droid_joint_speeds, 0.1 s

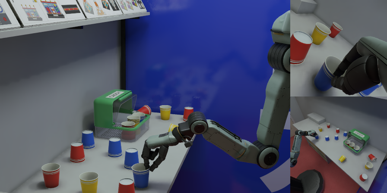R joints -45 4 121 -20 -76 22, 499 341 87, 24 10 -97, 91 32 26, 0, tips 20 49 148, 23 64 150, 8 52 87, -13 49 77. Torso joints 652. Base. Camera -158 1530 742, 48 -84 -26, -87 -50 1

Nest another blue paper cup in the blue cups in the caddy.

[0.09, 0.06, 0.34, -0.18, -0.37, 0.17, 1.00, 0.000, 0.000, 0.000, 0.000, 0.000, 0.000, -0.008, 0.001, -0.025, 0.000, 0.001, -0.015, 0.000, 0.000, 0.000, 0.00]
